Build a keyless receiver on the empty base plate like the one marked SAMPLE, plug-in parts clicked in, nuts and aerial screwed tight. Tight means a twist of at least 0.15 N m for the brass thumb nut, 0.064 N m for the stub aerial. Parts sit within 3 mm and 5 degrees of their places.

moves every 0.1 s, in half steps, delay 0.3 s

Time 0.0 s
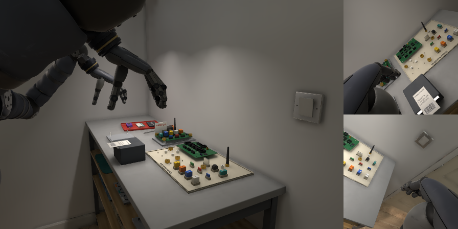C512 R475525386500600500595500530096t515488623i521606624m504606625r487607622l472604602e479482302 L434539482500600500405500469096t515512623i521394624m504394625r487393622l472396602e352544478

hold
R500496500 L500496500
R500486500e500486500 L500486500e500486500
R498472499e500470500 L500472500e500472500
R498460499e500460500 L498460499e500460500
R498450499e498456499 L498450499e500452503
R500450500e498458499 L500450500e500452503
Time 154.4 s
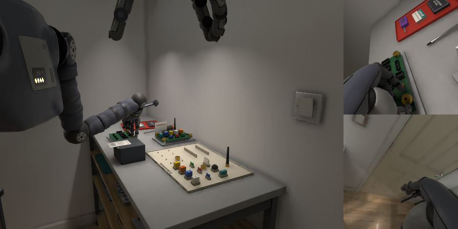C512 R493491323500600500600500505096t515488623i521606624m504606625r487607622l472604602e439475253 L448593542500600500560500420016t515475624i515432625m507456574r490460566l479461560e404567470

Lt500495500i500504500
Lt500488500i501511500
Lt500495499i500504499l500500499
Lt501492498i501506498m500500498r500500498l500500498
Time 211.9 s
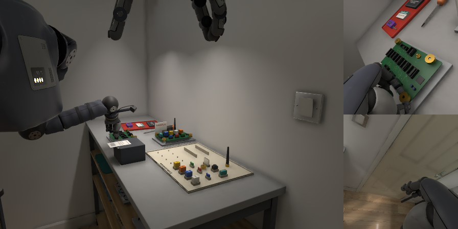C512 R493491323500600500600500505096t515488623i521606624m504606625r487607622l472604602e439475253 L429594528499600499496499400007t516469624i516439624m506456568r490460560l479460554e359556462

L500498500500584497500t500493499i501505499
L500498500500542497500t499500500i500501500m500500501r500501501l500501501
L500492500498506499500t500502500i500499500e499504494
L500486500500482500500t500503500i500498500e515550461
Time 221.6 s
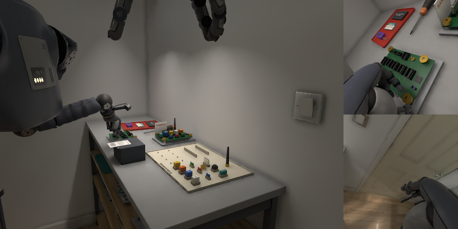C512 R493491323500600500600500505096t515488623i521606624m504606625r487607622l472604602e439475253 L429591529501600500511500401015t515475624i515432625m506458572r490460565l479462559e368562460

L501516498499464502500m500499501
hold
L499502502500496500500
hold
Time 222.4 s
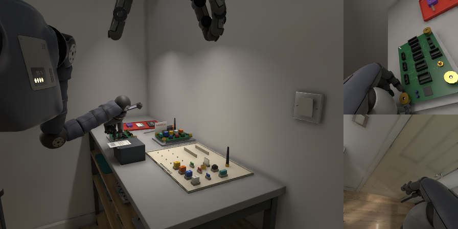C512 R493491323500600500600500505096t515488623i521606624m504606625r487607622l472604602e439475253 L428594529501600500565499424016t515475624i515432625m506457574r490459566l479461559e385568459

Lt501493497i501503498m500500497r500500497l500500498
Lt501489496i501507497l501500497
L499502502500518500500m500500497r500500497
L498500503502554501500t501487496i501509497m500500497r500500497l501499498e429478504
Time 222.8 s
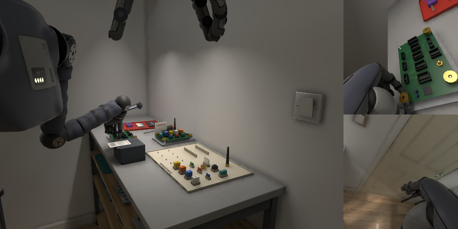C512 R493491323500600500600500505096t515488623i521606624m504606625r487607622l472604602e439475253 L429594528501600500565499424009t515471625i516438625m506456574r490459566l478461559e385568459

L498498503502580501500t501487497m500500497l501499498e387454517
L499500502500590500500m500500497r500500497l500500498
L499500502498592499500m500500497r500500497l500500498e388432518
L499500502500592497500m500500497l500500498
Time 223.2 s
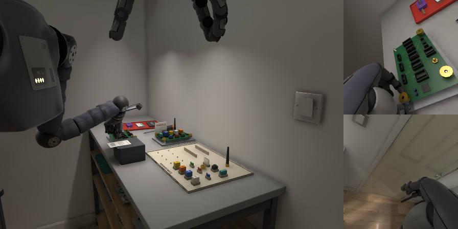C512 R494491322500600500600500505096t515488623i521606624m504606625r487607622l472604602e439475253 L429594529500600500543500410007t515470624i516439624m506456570r490460562l479460556e372563461

L499500502501592498500t499487496m500500497r500499497l500499498
L500500500501592498500
L499498502500574497500t500493498i501505499r500500499e451430531
L499498502500538497500t501500500i500501500m500500501r500501501l500501501e485478504
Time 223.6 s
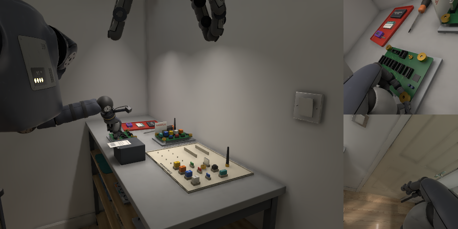C512 R493491323500600500600500505096t515488623i521606624m504606625r487607622l472604602e439475253 L429594529500600500476500403007t516469624i516439624m507456566r490460559l479460553e350547466

Lt500502500i500499500
L500498500500502500500t499503500i500498500r500500501
Lt499503500i500498500m500500501
hold
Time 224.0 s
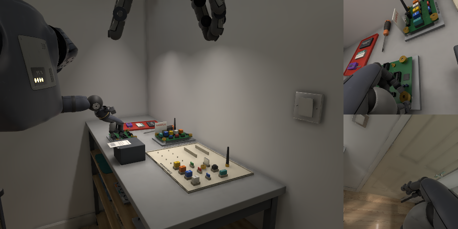C512 R493491323500600500600500505096t515488623i521606624m504606625r487607622l472604602e439475253 L429594529500600500438500422008t517470624i516437625m507456565r490460558l478460553e344539469

Lt500503500m500500502r500500502l501500502
Lt499502500i499498500m500500505
L500496500500494500500m500500505l500500502e509520484
L500488500500478500500i500498500m500500505r500500502l500500502e521542468
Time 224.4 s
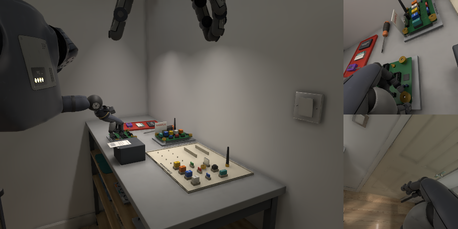C512 R493491323500600500600500505096t515488623i521606624m504606625r487607622l472604602e439475253 L429593529500600500438500422012t516473624i516435625m507456566r490460559l478460553e344538470

L500486500500456500500m500501503
L500492500500428500500m499500502r500500502l500500502e559570465
L500498500500410500500m499500502r500500502e580576470
L500500500500404503500i500499500l500500502e590568488
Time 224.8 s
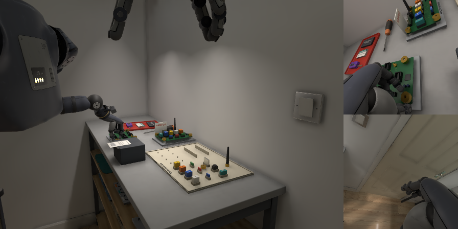C512 R493491323500600500600500505096t515488623i521606624m504606625r487607622l472604602e439475253 L428592529500600500447500415015t515475624i515433625m507456572r490460561l478460556e348546464

L500500500500404503500m500500501r500500502
L502500501500402503500r500500502e613556500
L501504498499414502500r500500502l501500501
L501512498499438502500
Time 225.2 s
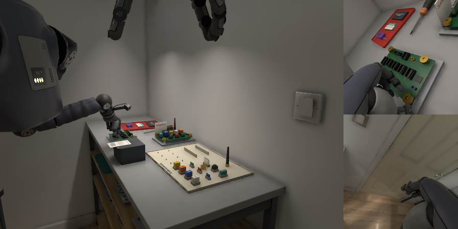C512 R493491323500600500600500505096t515488623i521606624m504606625r487607622l472604602e439475253 L428591529501600500502500400015t515475624i516432625m506457574r490460563l478460558e362558460

L500516500499464502500
L499510502502486501500
L499502502502496501500
hold
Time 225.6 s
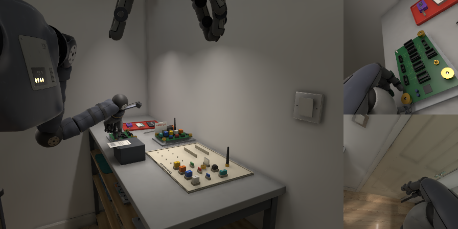C512 R493491323500600500600500505096t515488623i521606624m504606625r487607622l472604602e439475253 L429593529501600500562499422016t515475624i516431625m506457574r491460566l479460559e384568460

Lt500493500i500506500
Lt499489500i500510500
Lt499495500i500510500
Lt500498499i500499500
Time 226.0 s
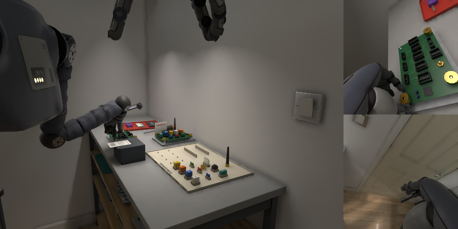C512 R493491323500600500600500505096t515488623i521606624m504606625r487607622l472604602e439475253 L428594529500600500565500424016t515475624i516431625m506457574r491460566l479460559e385568460

Lt501493497i501502498m500500498r500500498l500500499
Lt502488496i502507497m500500497r500500497l500500497
Lt501487496i501508497m500500497
Lt502486497i501508498m500500497r500500497l501500498
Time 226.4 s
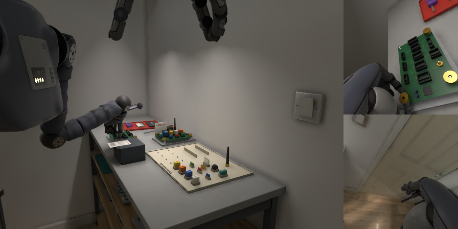C512 R493491323500600500600500505096t515488623i521606624m504606625r487607622l472604602e439475253 L429594529500600500565500424010t515472625i516437625m506457574r491460566l479460559e385568460

Lt501487497m500500497r500500497l501499498
Lm500500497l500500498
Lm500500497r499500497l500500498
L499500502500518500500m500500497l500500498
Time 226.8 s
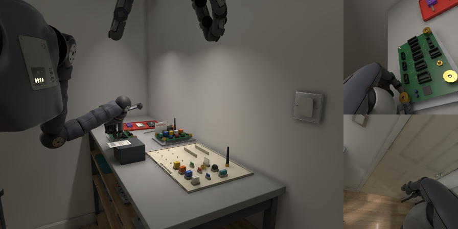C512 R493491323500600500600500505096t515488623i521606624m504606625r487607622l472604602e439475253 L429594528500600500565500424008t515471624i516438624m506457571r491460563l479460556e385568460

L499500502500554500500m500500497r500499497l500499498e429478504
L498500503500580500500e388456516
L496500502501590498500i501508497m500500497r500499498l500499498
L499500502500592497500m500499498r499499499e390432517
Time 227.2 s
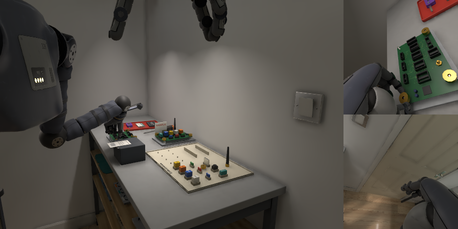C512 R493491323500600500600500505096t515488623i521606624m504606625r487607622l472604602e439475253 L429594529500600500557500417008t515470624i516439625m506456567r490460559l479460553e378566460

L499500502498592499500m500499498l500499499
L500498500500592500500m500499499r500499499
L500500500501592498500r500498499
L499498502500574497500t499494499i500505499r500499500e450430530
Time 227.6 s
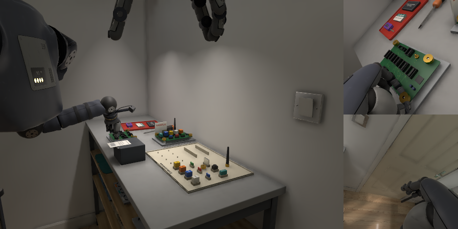C512 R493491322500600500600500505096t515488623i521606624m504606625r487607622l472604602e439475253 L429594529500600500502500400007t517470624i516439624m506456564r490459557l478459551e360556462

L499496502500538497500t499500500i500501500r500501500e485480504
Lt500502500i500499500
Lt500503500i501498500r500501500
Lt500503500
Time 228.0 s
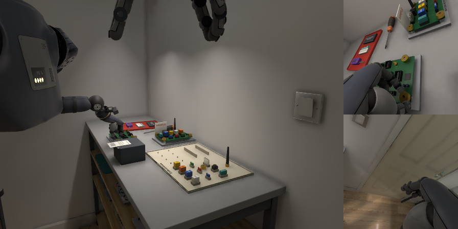C512 R493491323500600500600500505096t515488623i521606624m504606625r487607622l472604602e439475253 L429594529500600500439499421008t517469624i516438625m506455563r490457556l478458551e344539470

Lt500502500
Lt499502500i499499500m500501505r500501502l500501501
Lt499502500i499498500m500502507r500501506l501503503
L500496500500494500500i499497501m500502508r500500505l501503504e508516486
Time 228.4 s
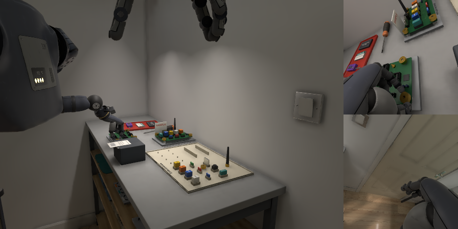C512 R493491323500600500600500505096t515488623i521606624m504606625r487607622l472604602e439475253 L429593529500600500438500422012t517472625i516436625m506455563r490459556l478458551e344539469

L500488500500478500500t499501500m500500505r500500503l501501505e522538471
L500486500500456500500m500499504r500500502l500500504e539558462
L500492500500430500500m500500502r500500502e561572463
L500498500499414502500m500500502r500500502l500500502e576574472
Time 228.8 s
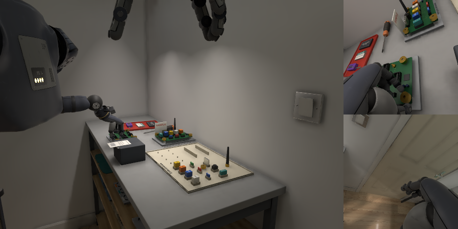C512 R493491323500600500600500505096t515488623i521606624m504606625r487607622l472604602e439475253 L429593529500600500441500419014t516474624i516433625m506458570r490459561l479461555e346543466

L500500500500406503500r500500502l500500502e586564490
L500500500500404503500m500499501r500500502
L499500502502406501500r500500502e607554498
L500506500499418502500
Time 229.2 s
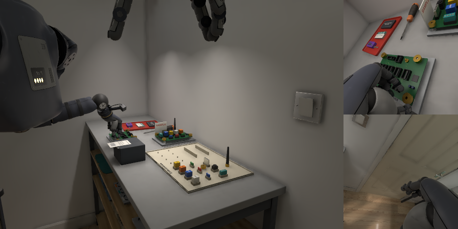C512 R493491323500600500600500505096t515488623i521606624m504606625r487607622l472604602e439475253 L428591529501600499492499400015t515475624i515432626m506457573r490460564l479461558e361558460

L501514498499440502500
L501516498500464503500
L498508499500484503500
L499502502500496500500
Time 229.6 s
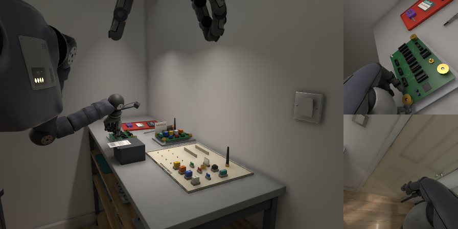C512 R493491323500600500600500505096t515488623i521606624m504606625r487607622l472604602e439475253 L428592529501600500554499416015t515475624i515432626m506456574r490460566l478461560e381567460

L499500502
Lt500492500i500506500
Lt500489500
Lt500495500i500506500
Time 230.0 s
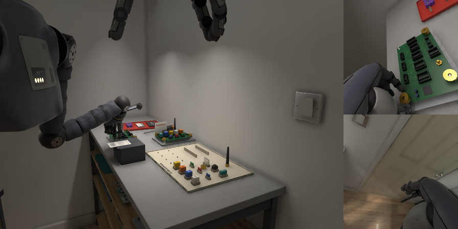C512 R493491323500600500600500505096t515488623i521606624m504606625r487607622l472604602e439475253 L428594529500600500563500422015t515475624i515432626m506456574r490460566l478461560e384568459

Lt500501499i500507500
Lt500493498i500505498
Lt501487497i502509497m500500498r500500498l501500498
Lt501485497m500500497r500500497
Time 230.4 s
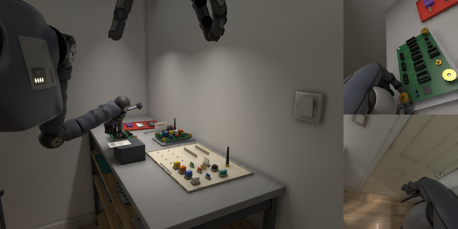C512 R493491322500600500600500505096t515488623i521606624m504606625r487607622l472604602e439475253 L429594528500600500563500422009t515471625i515437626m506456574r490460566l478461560e384568459

Lt501488497i501506498m500500497l501500497
L499500502500518500500t501487497i501507498m500500497r500500497
L499500504500554500500i501509497m500500497r500500497l501500497e424474510
L498500503500580500500t501486496i501510496m500500497r500500497e388452518
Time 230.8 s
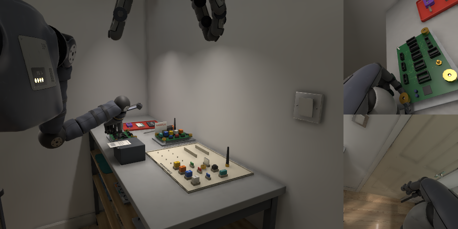C512 R493491323500600500600500505096t515488623i521606624m504606625r487607622l472604602e439475253 L428594529500600500563500422008t515471625i516439625m506456572r490460564l479461558e384568459

L499500502500590500500t502485495i502511496m500500497r500500497l500500498
L499500502501592498500t501484495m500500497r500500497l500500498e391430518
L499500502501592498500m500500497l500500498
L502498501501592498500m500500497r500499498l500499498
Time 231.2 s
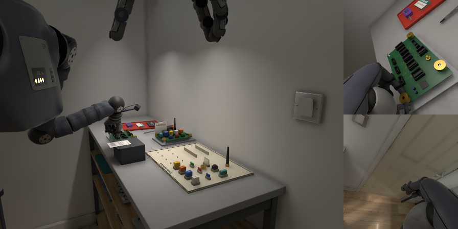C512 R493491323500600500600500505096t515488623i521606624m504606625r487607622l472604602e439475253 L429594529500600500524500403008t515471625i516440625m507456568r490460560l480461555e365559462

L500500500498592499500i501512496m500500497e429414537
L500498500498574499500t500492498i500507498m500500499e459444521
L499496502500538497500t501500500i500501500m500500502r500501501l500501501e487482500
Lt500502500i501499500m500500502
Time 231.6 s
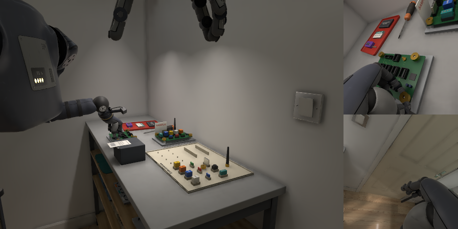C512 R493491323500600500600500505096t515488623i521606624m504606625r487607622l472604602e439475253 L429594529499600500457500410007t515469624i516439625m507456565r491459558l479460552e346542469

Lt500503500i501498500
Lt499503500i500497500
Lt500504500i500497500
Lt500503500i500497500m500500502r500500501l500500501
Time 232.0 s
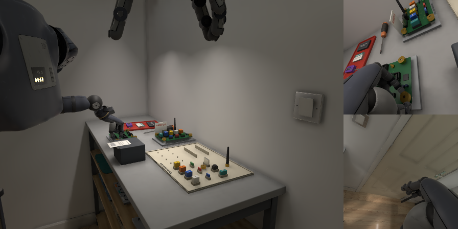C512 R493491323500600500600500505096t515488623i521606624m504606625r487607622l472604602e439475253 L429594529500600500436500423010t516472625i516437626m507456565r491460558l479461553e344539469

Lt500501500r500500502
Li499497500l501500502
Li499497500
L500496500500494500500i499497500
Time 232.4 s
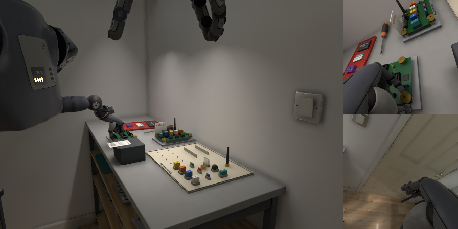C512 R493491323500600500600500505096t515488623i521606624m504606625r487607622l472604602e439475253 L429594529500600500436500423015t516475625i517435625m507456567r491460559l478461553e344539469

L500488500500478500500i500497500
L500486500500456500500i500499500m500500502r500500501
L500492500502430501500t499500500m500501504r500500502l500500502
L501500498499410502500m500501505l500500503e582584464
L501502498499404502500r499500502e578560499
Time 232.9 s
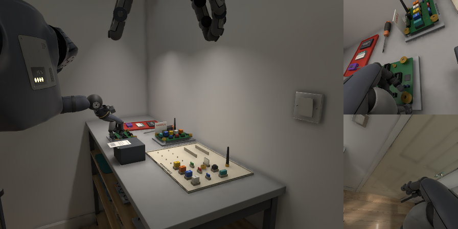C512 R493491323500600500600500505096t515488623i521606624m504606625r487607622l472604602e439475253 L428592529501600500442500419016t516475625i516432625m507456567r491460560l479461555e345542467

L502500501500402503500r499500502l500500502e585550514
L499500504502402501500m499499502r500500502l500500502
L499504502500414500500r500500502
L500514497499438502500
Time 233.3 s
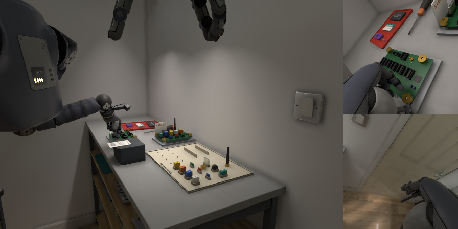C512 R493491322500600500600500505096t515488623i521606624m504606625r487607622l472604602e439475253 L428591529501600500508500400016t515475625i516432625m507457573r490460563l479461558e365560462

L500516497500464503500r500499501e540514503
L500508500499486502500
hold
Lr500500501
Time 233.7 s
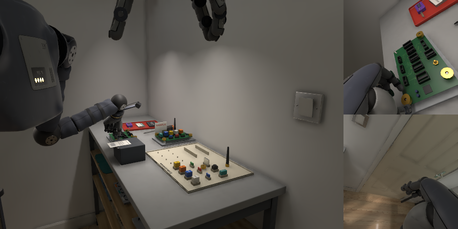C512 R493491323500600500600500505096t515488623i521606624m504606625r487607622l472604602e439475253 L428593529501600500560500420016t515475625i516432625m506456574r490460565l479461559e381567461

Lt500491500i499506501
L501500498t500488500i500510501
Lt500496500i500509500
Lt500496498i500501498m500500499r500500499
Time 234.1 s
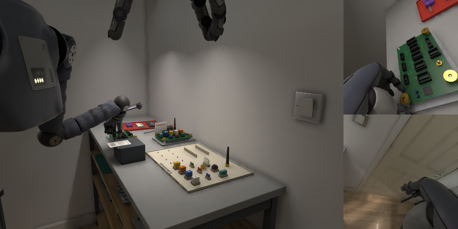C512 R493491323500600500600500505096t515488623i521606624m504606625r487607622l472604602e439475253 L428594529501600500563499422016t515475625i516432625m506456574r490460566l479461559e382567462

Lt501492496i501504496m500500497r500500497l500500498
Lt501487495i501508496l501500497
L499500502502516501500i501507498m500500497r500500497
L499500502502552501500t502487496i501507498m500500497r500500497l501499497
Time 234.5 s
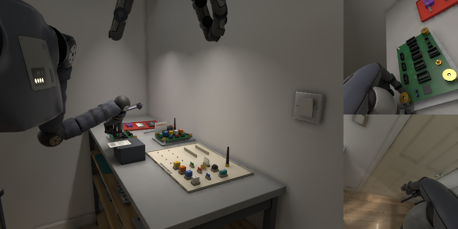C512 R493491323500600500600500505096t515488623i521606624m504606625r487607622l472604602e439475253 L428594529500600500563499422010t515472625i515438625m506456574r490460566l479461559e382567461

L499498502500582500500t502487497m500500497e402458504
L498498503501590498500m500500497r500500497l500500498
L498498503500592497500t499488497m500500497r500500497l500500498
L499498502500592500500i501507498m500500497l500500498e398418528
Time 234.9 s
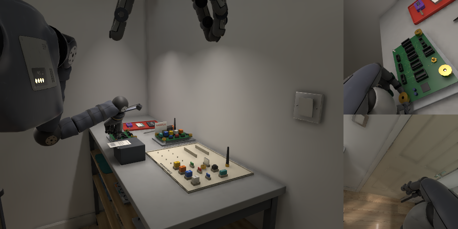C512 R494491323500600500600500505096t515488623i521606624m504606625r487607622l472604602e439475253 L429594529500600500548500412008t515470624i516439624m506456570r491460562l479461556e376565461

L500498503501592498500m500500497r499499497l500499498
L500500500500592497500e429412537
L499498502500574497500t499494499i501504499r500500499e460446520
L499496502501538498500t501500500i500501500m500500501r501501501l500501501e487484500
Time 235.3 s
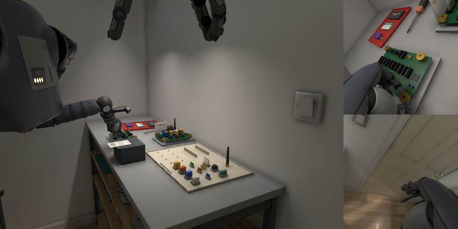C512 R493491323500600500600500505096t515488623i521606624m504606625r487607622l472604602e439475253 L429594529499600500473500404007t517469624i516438624m506456566r491460559l479460553e349546467

Lt500502500i500499500
Lt500503500i500498500r500500501
Lm500500501
hold
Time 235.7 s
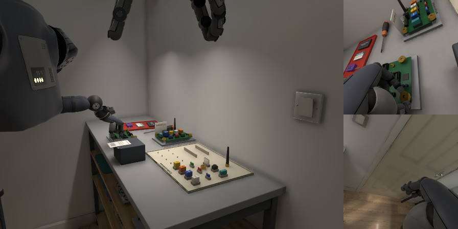C512 R493491323500600500600500505096t515488623i521606624m504606625r487607622l472604602e439475253 L429594529500600500436500423008t517470624i516437625m506456565r491460558l479460553e344539469

Lt500502500i500499500m500501503r500500502l500500502
Lt499502500i499498500m500501505l500500503
L500496500500494500500t499502500i499497500m500500505r499499504e508518486
L500488500500478500500m500500504r499500504e522540471
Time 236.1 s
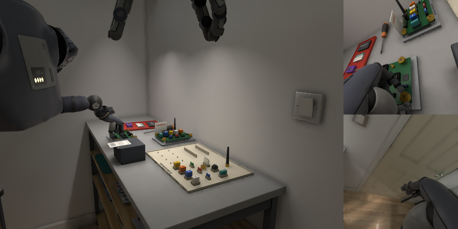C512 R493491323500600500600500505096t515488623i521606624m504606625r487607622l472604602e439475253 L429594529500600500436500423011t517472624i516435625m506456566r491460559l478460553e344539469

L500486500500456500500t499501500r500500504l500500502e539558462
L500492500500430500500m500500502r500500502e559570462
L500498500499410502500m500500502r500500502e574568476
L500500500499404502500l501500502e576554502
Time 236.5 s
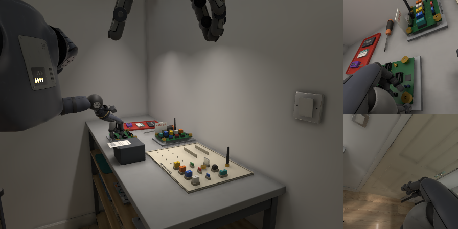C512 R493491323500600500600500505096t515488623i521606624m504606625r487607622l472604602e439475253 L429592529500600500445500416015t516474624i515432625m506457572r490460563l478460556e346543466

L502500501502404501500e582548514
L500500503502402501500
L500504500499414502500e600544503
L500514497499438502500
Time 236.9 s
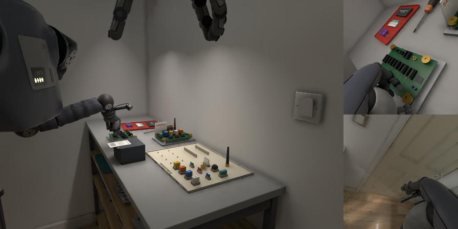C512 R493491323500600500600500505096t515488623i521606624m504606625r487607622l472604602e439475253 L428591529501600500509500400015t515474624i515432625m506457574r490460566l479461559e360557461

L500516500500464503500
L500508500499486502500
hold
L500500500500500500500
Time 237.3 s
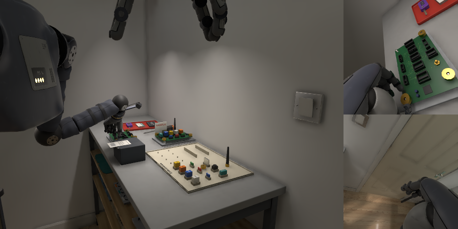C512 R493491323500600500600500505096t515488623i521606624m504606625r487607622l472604602e439475253 L428594529500600500562500421015t515474624i515432625m506457574r490460566l479461559e381567461

Lt500493500i500505500
Lt500489500i501510500
Lt500492501i501510501
Lt500498499i500499500
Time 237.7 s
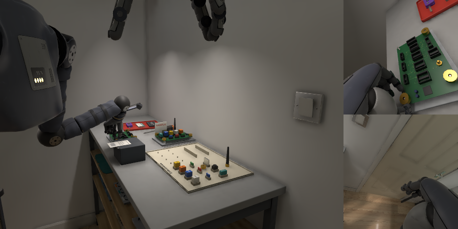C512 R493491323500600500600500505096t515488623i521606624m504606625r487607622l472604602e439475253 L428594529500600500563500422014t515473624i515433625m506457574r490460566l479461559e382567461

Lt501494497i501502498m500500498r500500498l500500499
Lt501489496i501507496m500500497r500500497l500500497
Lt501489496m500500497
Lt501487496i501509497m500500497r500500497l501499497
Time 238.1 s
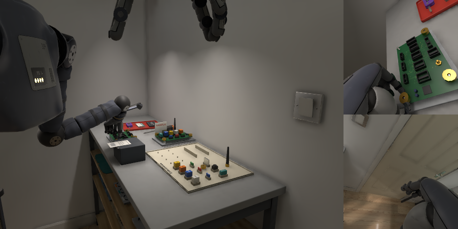C512 R493491323500600500600500505096t515488623i521606624m504606625r487607622l472604602e439475253 L429594528500600500563500422009t515471625i516438625m506457574r490460565l479461559e382567461

Li501508498m500500497r500500497
Lm500500497l501499498
Lm500500497r500500497l500500498
L498500503500506500500m500500497l500500498
L498500503500518500500
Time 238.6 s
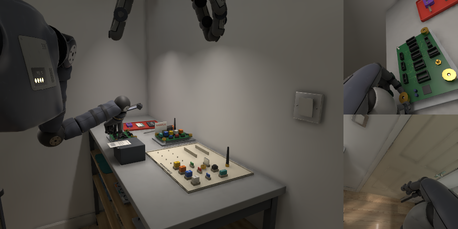C512 R493491323500600500600500505096t515488623i521606624m504606625r487607622l472604602e439475253 L429594528500600500563500422007t515470624i516439624m506456570r490460562l479460555e382567461

L499498502500526500500m500500497r500499498l500499498
L499500502500530500500
L499500502500532500500e458484503
L499498502500532500500t500487497m500499498r500499499
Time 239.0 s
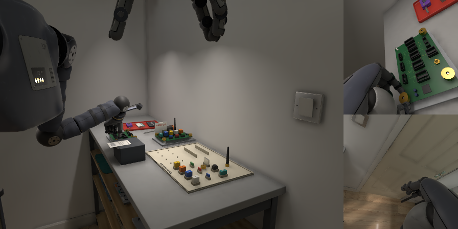C512 R493491322500600500600500505096t515488623i521606624m504606625r487607622l472604602e439475253 L429594529500600500556500417007t515470624i516439624m507456566r490460559l479459553e378566461

L499500502500542500500
L498500503501566498500e420456507
L499500502501584498500r499499499
L499500502500590500500
